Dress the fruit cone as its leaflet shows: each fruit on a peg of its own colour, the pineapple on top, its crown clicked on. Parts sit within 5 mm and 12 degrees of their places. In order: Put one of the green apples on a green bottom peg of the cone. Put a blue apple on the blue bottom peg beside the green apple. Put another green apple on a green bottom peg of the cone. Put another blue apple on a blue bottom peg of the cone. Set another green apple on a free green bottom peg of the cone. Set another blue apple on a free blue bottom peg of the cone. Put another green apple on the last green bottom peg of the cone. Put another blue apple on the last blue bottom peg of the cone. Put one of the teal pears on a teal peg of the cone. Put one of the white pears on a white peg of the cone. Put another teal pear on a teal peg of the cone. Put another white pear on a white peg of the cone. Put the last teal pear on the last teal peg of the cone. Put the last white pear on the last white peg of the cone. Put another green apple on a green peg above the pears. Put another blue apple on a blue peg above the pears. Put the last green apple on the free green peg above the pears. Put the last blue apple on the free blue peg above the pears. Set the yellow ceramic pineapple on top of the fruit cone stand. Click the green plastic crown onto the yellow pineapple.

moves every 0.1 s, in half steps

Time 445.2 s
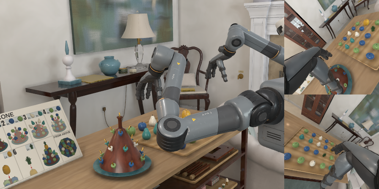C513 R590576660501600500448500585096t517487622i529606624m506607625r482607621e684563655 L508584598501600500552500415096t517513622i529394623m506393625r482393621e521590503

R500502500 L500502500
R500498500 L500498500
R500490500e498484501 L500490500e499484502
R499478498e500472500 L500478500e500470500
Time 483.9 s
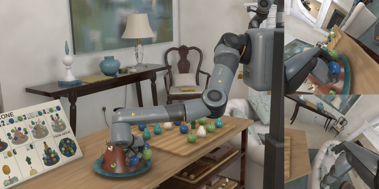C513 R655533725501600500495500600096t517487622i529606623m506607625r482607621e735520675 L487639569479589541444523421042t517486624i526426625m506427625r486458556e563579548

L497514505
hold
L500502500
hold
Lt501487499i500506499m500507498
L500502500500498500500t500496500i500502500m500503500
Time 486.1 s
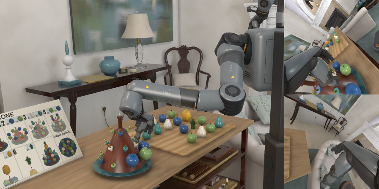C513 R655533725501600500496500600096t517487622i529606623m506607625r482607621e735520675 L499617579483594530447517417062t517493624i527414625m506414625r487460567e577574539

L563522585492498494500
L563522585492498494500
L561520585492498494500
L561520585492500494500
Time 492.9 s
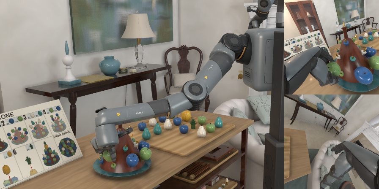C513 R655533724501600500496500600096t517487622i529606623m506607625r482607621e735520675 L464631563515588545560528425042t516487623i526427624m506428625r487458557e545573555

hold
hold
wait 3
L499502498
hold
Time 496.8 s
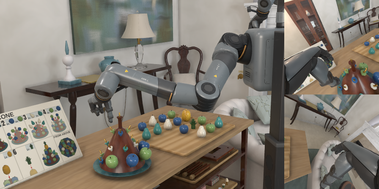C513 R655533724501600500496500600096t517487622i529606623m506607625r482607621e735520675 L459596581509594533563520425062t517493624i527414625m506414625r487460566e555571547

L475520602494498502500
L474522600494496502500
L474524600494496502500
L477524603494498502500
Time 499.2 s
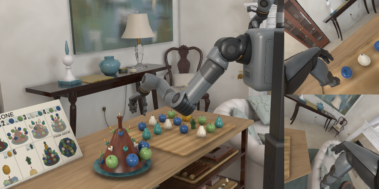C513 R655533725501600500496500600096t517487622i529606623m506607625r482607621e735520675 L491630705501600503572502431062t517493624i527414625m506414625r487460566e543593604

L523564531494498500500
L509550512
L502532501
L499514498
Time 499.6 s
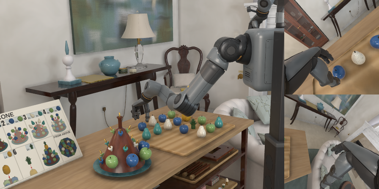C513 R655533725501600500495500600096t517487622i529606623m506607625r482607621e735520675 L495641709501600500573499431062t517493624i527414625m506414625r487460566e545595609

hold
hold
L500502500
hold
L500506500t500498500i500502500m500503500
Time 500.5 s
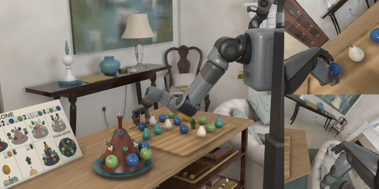C513 R655533725501600500495500600096t517487622i529606623m506607625r482607621e735520675 L495650709501600499573499432051t517488624i527420625m506421625r487460566e547596610

L500522500t500496500i500505500m500505500
Lt500496500i500505500m500505500
L500502500t500501500i500505500m500502500
Lt500496499i500502499m500502499
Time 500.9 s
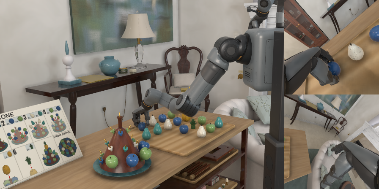C513 R655533724501600500495500600096t517487622i529606623m506607625r482607621e735520675 L495651709500600499573499432046t517488624i526425625m506424625r487460566e548596611

Lt501489499i500503500m500504499r500500498
Lt501482498i500505499m500506498r500500497
Li500507499m500507498
Lt501483498i499510499m500509498r500500497
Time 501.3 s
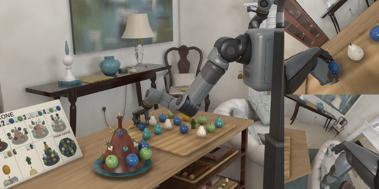C513 R655533725501600500496500600096t517487622i529606623m506607625r482607621e735520675 L495651709500600499573499432043t517485624i526424625m506425624r487460564e548596611

L498498499r500500497
L489480490r500500497
L476462477501498498500t501483497i499508498r500500497
L451466455501494496500
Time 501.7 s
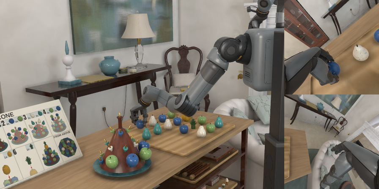C513 R655533725501600500496500600096t517487622i529606623m506607625r482607621e735520675 L491646706502600500574499433043t517485624i526425625m506425625r487460560e546595609

L431480435502492491500r500499497
L421488426504492491500
L418490424504492491500
L416490425502492491500r500499499
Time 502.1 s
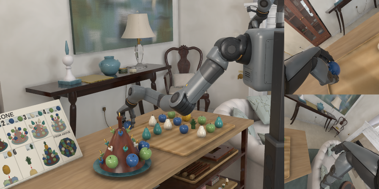C513 R655533724501600500495500600096t517487622i529606623m506607625r482607621e735520675 L476643692508600502578495437043t517485624i526425624m506425625r487459557e541591601

L418488424502492491500
L422488423502492491500
L425488420502490491500
L428488415502490491500
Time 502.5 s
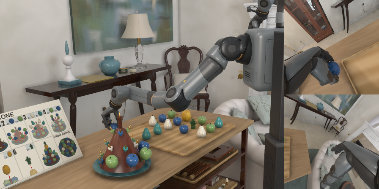C513 R655533725501600500495500600096t517487622i529606623m506607625r482607621e735520675 L456640673516599505582490443043t517485624i526425624m506425625r487458557e535586597

L435488409502490491500
L444488405504490491500
L450488402504492491500
L459488397501492489500
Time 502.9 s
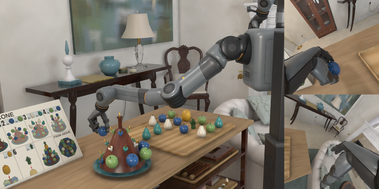C513 R655533725501600500495500600096t517487622i529606623m506607625r482607621e735520675 L444637652522597508584485448043t517485624i526425624m506425625r487458557e531580592

L468488395501490489500
L477488394502490491500
L484490392501490489500
L492490390501490489500e500476452
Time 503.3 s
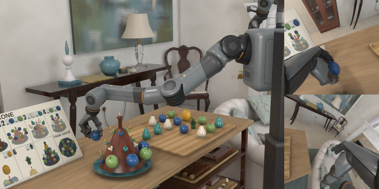C513 R655533725501600500495500600096t517487622i529606623m506607625r482607621e735520675 L440634629530595512587479455043t517485624i526425624m506425625r487458557e530576585

L500490390502492491500
L506490389504492491500
L509490390504492491500
L511490390501492489500
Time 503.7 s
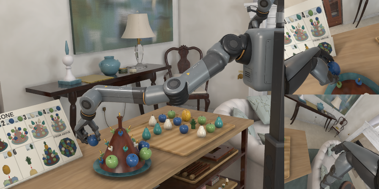C513 R655533724501600500495500600096t517487622i529606623m506607625r482607621e735520675 L441631604535592516588474460043t517485624i526425624m506425625r487458557e532572574

L511490392501492489500
L509490392502492491500
L509494399502492491500
L512506429502492491500
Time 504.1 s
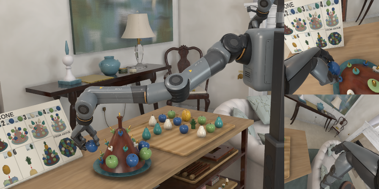C513 R655533724501600500495500600096t517487622i529606623m506607625r482607621e735520675 L443629582540589520588468465043t517485624i526425624m506425625r487458557e532568568

L513518463500494494500
L511518485
L505510495
L501504498500500500500
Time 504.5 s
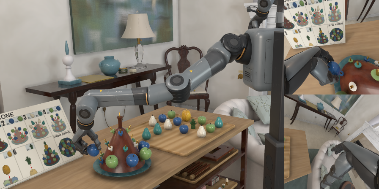C513 R655533725501600500496500600096t517487622i529606623m506607625r482607621e735520675 L445632579541589521588467467043t517485624i526425624m506425625r487458557e533568567

L499502498
hold
hold
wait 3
L501502502
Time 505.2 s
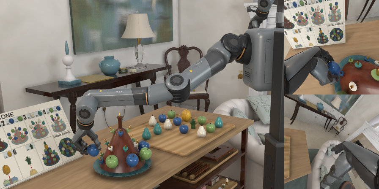C513 R655533725501600500496500600096t517487622i529606623m506607625r482607621e735520675 L445632579542589521588467467043t517485624i526425624m506425625r487458557e532568567

hold
hold
hold
L507514504501500498500
L513528509
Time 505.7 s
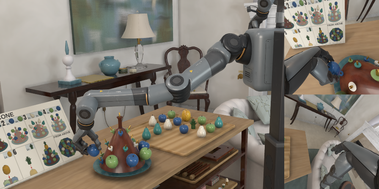C513 R655533725501600500495500600096t517487622i529606623m506607625r482607621e735520675 L445633579542588521588466466043t517485624i526425624m506425625r487458557e533568567

L513532511
L513530509
L512528505
L510522506
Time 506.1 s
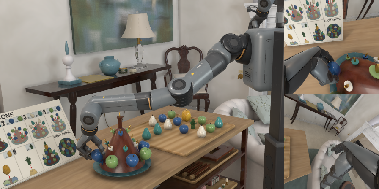C513 R655533725501600500495500600096t517487622i529606623m506607625r482607621e735520675 L448639581543588521588466466043t516485624i526425624m506425625r487458557e535572567

L505514503
hold
hold
Lt502487498i500506499m500506498r500499500
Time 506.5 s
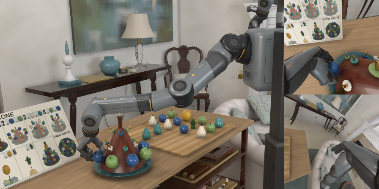C513 R655533725501600500495500600096t517487622i529606623m506607625r482607621e735520675 L449640582543588521588466466043t516485624i526425624m506425625r487458557e536573567

L500502500502502499500t501496500i500502500m500502500r500499500
L500502500502504499500t500501500i500499500m500499500r500501500
Li500499500m500499500r500501500
L500500500501502502500t500501500i500498500m500498500
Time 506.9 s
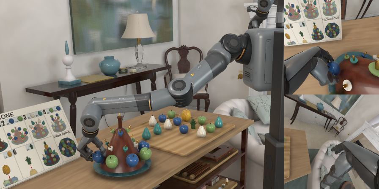C513 R655533725501600500495500600096t517487622i529606623m506607625r482607621e735520675 L449640582543588521587466464047t517487624i526423625m506424625r487458557e535572568

L498498499502502501500t500502500i500498500m500498500
L495494497t500505500i501494500m500493500r500500502
L493488496500500500500t500506500i501492500m500491500r500501505
L488478495498498501500t500504500r500501505
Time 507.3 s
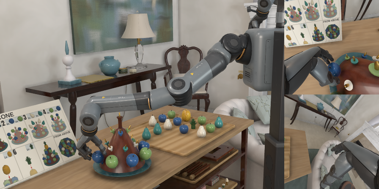C513 R655533725501600500496500600096t517487622i529606623m506607625r482607621e735520675 L448638581543588522587467464059t516492624i527416625m506416625r487459560e534571568

L486464493498496499500r500501506
L488438493498498501500r500501505
L490412494499504504500r500500504
L495398497499506504500
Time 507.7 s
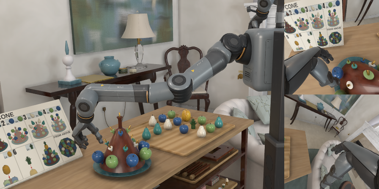C513 R655533725501600500496500600096t517487622i529606623m506607625r482607621e735520675 L445625580542589521587467464062t516493624i527415625m506414625r487460566e534567564

L500396500499508504500r500500501
L502396501500510506500e506462467
L505396505500510506500
L512398513500510506500
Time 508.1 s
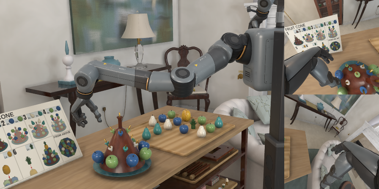C513 R655533725501600500495500600096t517487622i529606623m506607625r482607621e735520675 L445601580538591517587471459062t516493624i527415625m506414625r487460566e535560557

L523406525500510506500
L541426545498512509500
L554452564498512509500e526530489
L563482575500512506500e529548499
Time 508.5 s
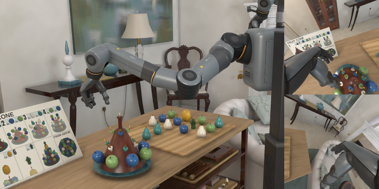C513 R655533724501600500496500600096t517487622i529606623m506607625r482607621e735520675 L455584591533594513584477451062t516493624i527415625m506414625r487460567e540561553

L566508580500510506500
L566526580500510506500
L566532580501510504500
L568534579501508504500
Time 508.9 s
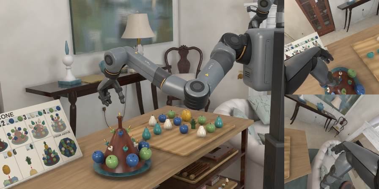C513 R655533724501600500496500600096t517487622i529606623m506607625r482607621e735520675 L470589608529595510581481445062t516493624i527415625m506414625r487460567e548571552

L568534577502508506500
L568534577500510506500
L568534577499510504500
L569534575499508504500
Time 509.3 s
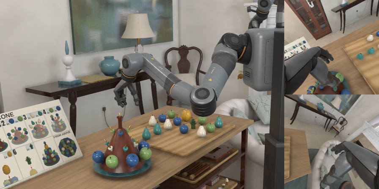C513 R655533725501600500496500600096t517487622i529606623m506607625r482607621e735520675 L485596625525596507578484440062t516493624i527415625m506414625r487460567e554578552

L571536573500508506500
L572534570502508506500
L576534569501508504500
L578534569499510504500
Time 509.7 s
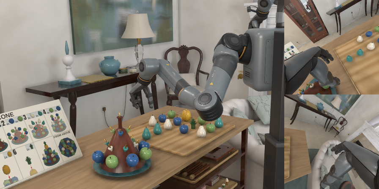C513 R655533724501600500496500600096t517487622i529606623m506607625r482607621e735520675 L499602639522597506576487436062t516493624i527415625m506414625r487460567e559583553

L577534567500510506500
L578534562500508506500
L580534562500508506500
L584534561500508506500
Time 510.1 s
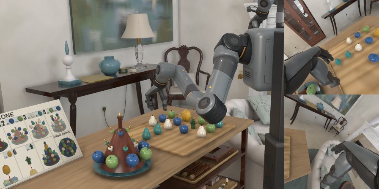C513 R655533725501600500496500600096t517487622i529606623m506607625r482607621e735520675 L519610654516599504571491431062t516493624i527415625m506414625r487460567e562587556

L585536558499508504500
L586536554499510504500
L586534554499510504500
L588534552499508504500
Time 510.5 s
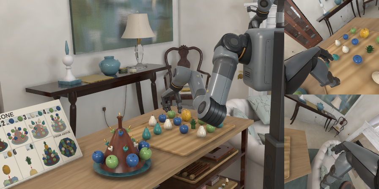C513 R655533725501600500496500600096t517487622i529606623m506607625r482607621e735520675 L538617666512599502567493426062t516493624i527415625m506414625r487460567e564591560

L587534550500508506500
L589534549500508506500
L591534549499508504500
L589534547499510504500
